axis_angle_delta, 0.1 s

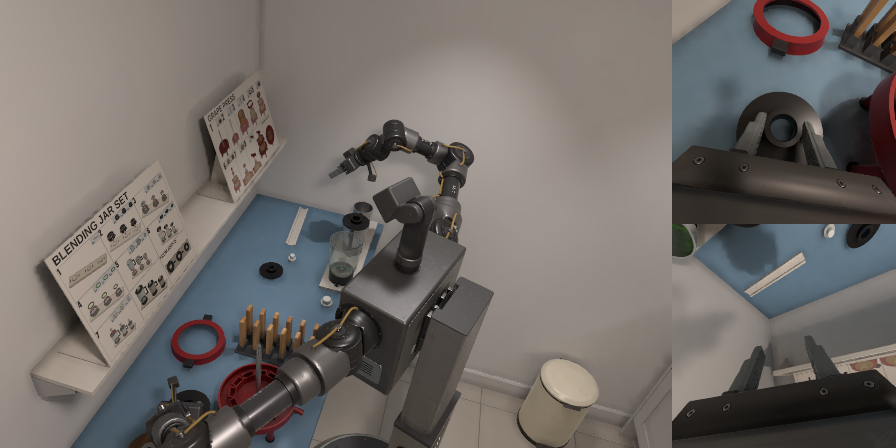R 560 -478 347, 68 5 -73, -7 100 0, 56. L 437 402 30, 40 -59 -71, -83 -56 0, 49. Base. Camera -281 976 1364, 39 -70 -60, -83 -55 10

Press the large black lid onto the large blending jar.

right position: 0.0 0.0 0.0
left position: 0.0 0.0 0.2; rotation: 0.80 0.59 -0.09 0.1; gripper: 3.9
base: 0.0 0.0 0.0
